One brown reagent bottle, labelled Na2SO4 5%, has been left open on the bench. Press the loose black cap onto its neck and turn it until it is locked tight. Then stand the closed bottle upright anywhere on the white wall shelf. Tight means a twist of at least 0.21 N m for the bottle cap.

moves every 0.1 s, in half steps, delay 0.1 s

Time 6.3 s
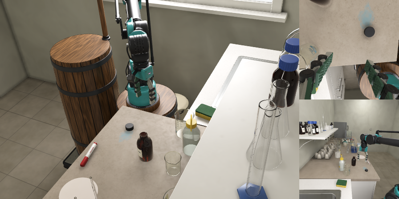C537 R472720547502600500426501567070

R427568500
R444560499
R468538500
R487514501
hold
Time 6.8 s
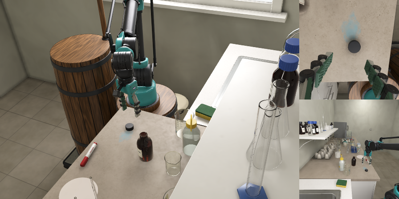C537 R460734547501600500424501565070

hold
hold
hold
hold
R501494502
hold
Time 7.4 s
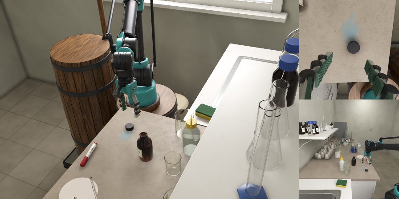C537 R460733546500600500424500565070

hold
R497502504500500500496
R493522504
R486544503500500500491
R483564503
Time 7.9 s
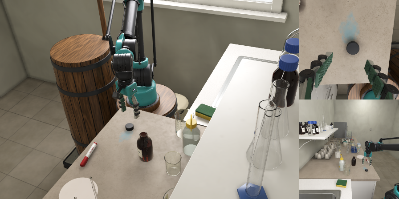C537 R458739547500600500424500565070

R486574503500500500486
R492568502
R497552502
R499526503
hold
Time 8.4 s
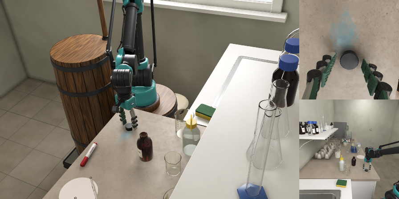C537 R456755547500600500424500565056

hold
R501498502500500500460
R501498502500500500460
R499498503500500500460
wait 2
R500498500500500500460
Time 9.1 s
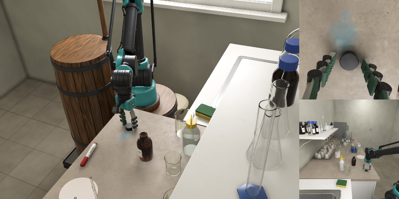C537 R456755547500600500424500565048

R500498500500500500460
R501498502498500501490
R499498503498500501490
R499498503500500500490
hold
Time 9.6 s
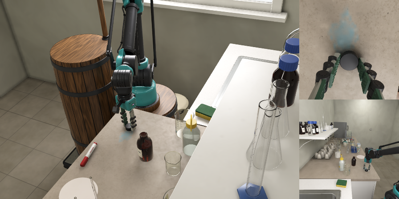C537 R456755547500600500424500565038

hold
hold
hold
R503468498
R505436493500502500500
R508408489
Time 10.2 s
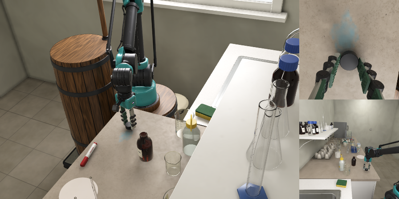C537 R457748546500600500425500566038

R508390486500504500500
R509384483
R512384477
R525396458
R536414438
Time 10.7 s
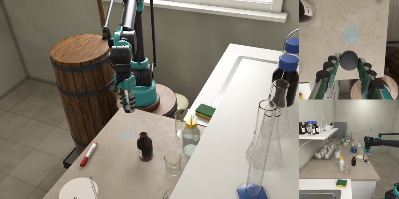C537 R461718539500600500426499567038

R545444417
R552474402499498498500
R556492400499496498500
R554498405497496499500
R546500419497496499500
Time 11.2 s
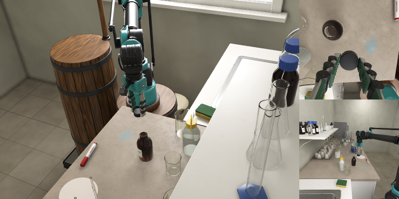C537 R474711514500600501425499566038

R535500436
R520500466
hold
hold
hold
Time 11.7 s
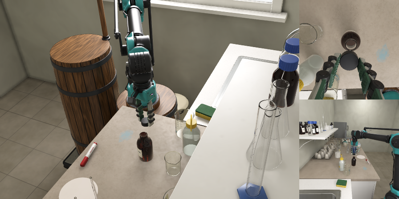C537 R479712505500600500424500565038

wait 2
R496506497
R491516492
R486524487
R486530487
R489532492
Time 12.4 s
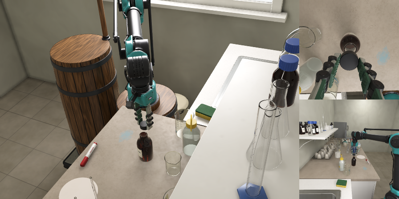C537 R477717502500600500424500565038

R494530497
R497524499
R499516503
R499508503
hold
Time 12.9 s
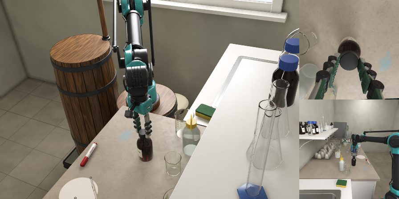C537 R476724501500600500424500565038

hold
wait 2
R499498503
R499508503
R501518502500506500500
R501516502500534500500
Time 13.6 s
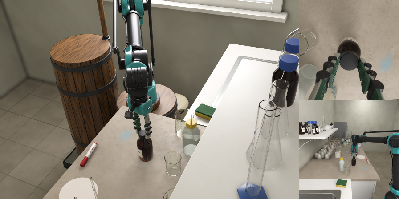C537 R476726501500600500424500565038

R502514503500564500500
R501514502500580500500
R503514501500584500500
R503516501500582500500
R503516501500582500500
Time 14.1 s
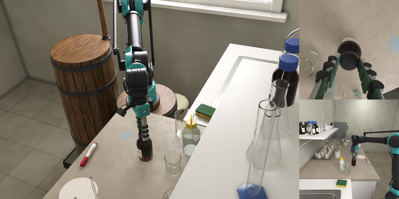C537 R476726501500600500479500598038

R503516501500584500500
R503518501500582500500
R503518501500582500500
R503516501500584500500
R503516501500584500500
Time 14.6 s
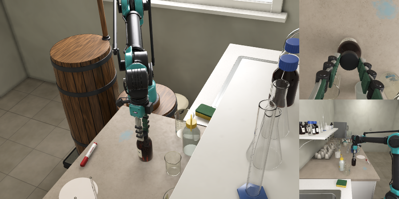C537 R476726501500600500554500584038

R503518501500582500500
R503518501500582500500
R503518501500582500500
R503516501500582500500
R501516502500584500500
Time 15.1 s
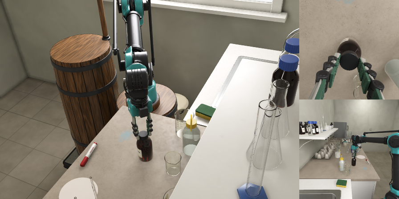C537 R476726501500600500598500522038

R501518502500584500500
R501518502500582500500
R501516502500582500500
R501516502500582500500
R501518502500582500500
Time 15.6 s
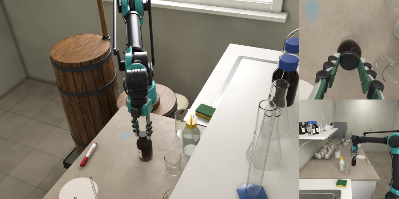C537 R476726501500600500584500446038

R501518502500584500500
R501516502500584500500
R501516502500582500500
R501518502500582500500
R501518502500584500500
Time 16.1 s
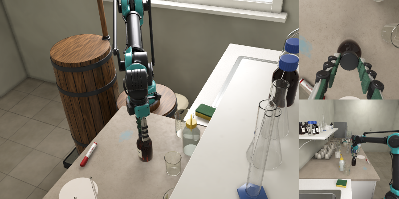C537 R475726501500600500522500402038

R501518502500584500500
R501516502500584500500
R501516502500578500500
R501518502500570500500
R501518502500562500500
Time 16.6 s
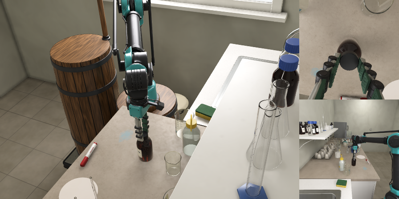C537 R475727501500600500449500414038

R501516502500554500500
R501516502500542500500
R501516502500526500500
R500518500500516500500
R500518500500514500500
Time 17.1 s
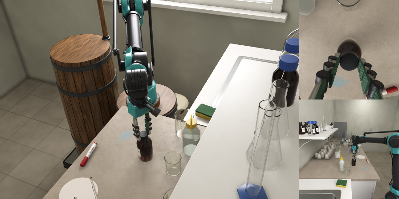C537 R476727501500600500421500439038

R500516500500514500500
R500518500500514500500
R500518500500518500500
R501518502500524500500
R501518502500528500500
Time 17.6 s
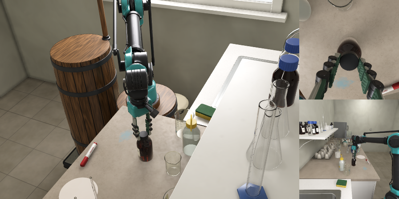C537 R476727501500600500413500450038

R500516500500528500500
R500516500500522500500
hold
hold
R500498500500502500510
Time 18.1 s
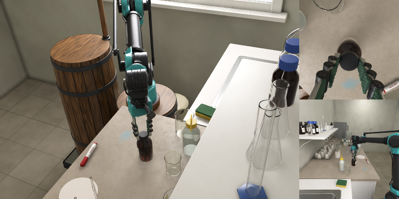C537 R476727501500600500406500465038

R498498501500502500518
R499500503
hold
hold
R499496503497502499540
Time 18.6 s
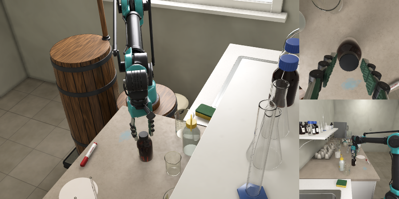C537 R476727501500600500406500465056

R499502503481504499540
R499508503463508496539
R500514504449510492500
R499518503440510488508
R499524503437508485500
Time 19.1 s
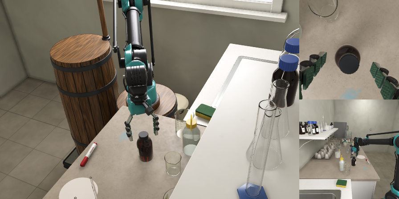C537 R476730501504596471404495472100

R499530503437506482490
R499536503436504481500
R499540503438502480487
R498536505447500484500
R498528505461500488460
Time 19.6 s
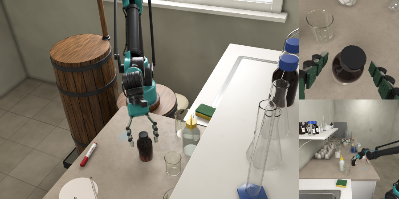C537 R476741501516562423402499478086

R500516504477500492460
R499504503494500497460
R499498503500500500460
R499496503500500500490
R499496503500500500490
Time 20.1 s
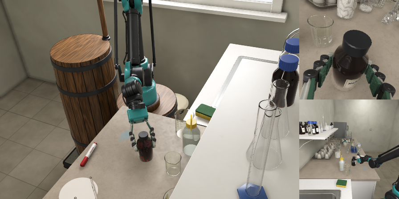C537 R476744501519550415402500478063

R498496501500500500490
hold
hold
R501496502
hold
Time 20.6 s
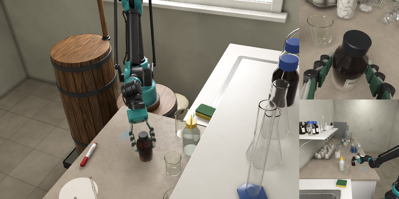C537 R475744501519550415402500478063

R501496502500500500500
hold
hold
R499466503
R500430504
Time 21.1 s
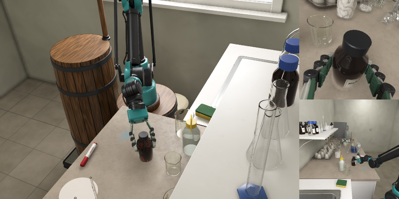C537 R476743501519550415402500478063

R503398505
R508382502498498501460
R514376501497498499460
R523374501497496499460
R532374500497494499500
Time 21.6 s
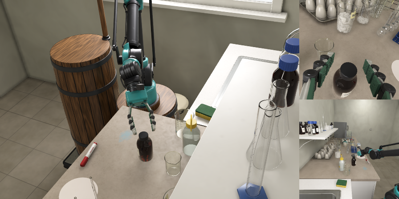C537 R478714501520551416403500477063

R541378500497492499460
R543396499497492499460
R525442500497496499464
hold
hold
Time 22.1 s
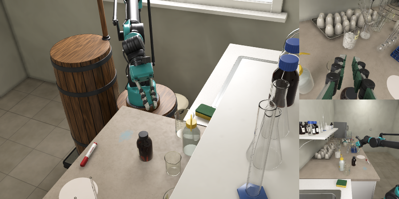C537 R486690501523551417404500473001

hold
R494512506500500500540
R486530512500502500540
R481548515500504500540
R478558517500504500540
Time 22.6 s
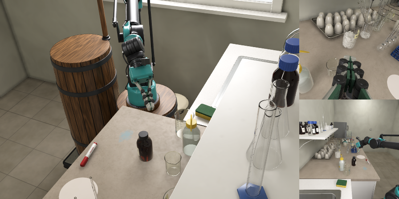C537 R484695502523550417404500474000

R476562518500502500540
R474562519500502500540
R475564516500504500540
R478564514500504500540
R483566507501504502540
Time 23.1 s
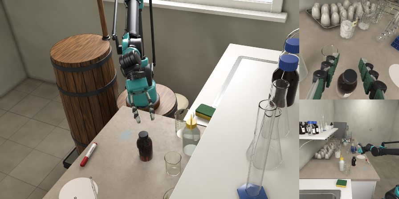C537 R478714506521549416403500476058

R487568501501502502527
R493568495502502499500
R497566490502502499494
R500564484
R502560483
